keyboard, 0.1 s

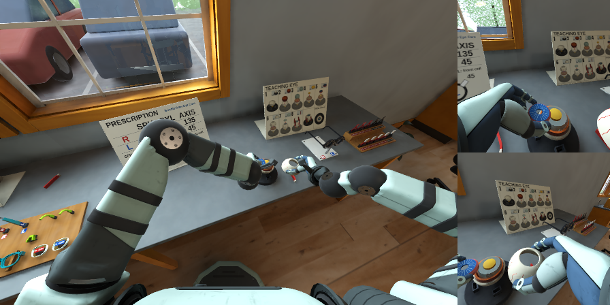R 256 496 361, -49 76 42, 66 0 76, 65, tips 13 4 105, 20 80 106, 5 82 105, -8 35 48. L 136 524 403, 65 68 34, 47 0 -89, 24, tips 13 -14 105, 12 -65 106, 5 -37 57, -8 -35 50. Base. Head 0 49. Camera 648, 0 75 66, 100 0 0

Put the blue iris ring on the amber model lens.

R> x15 L> d9 f6 w6 x15
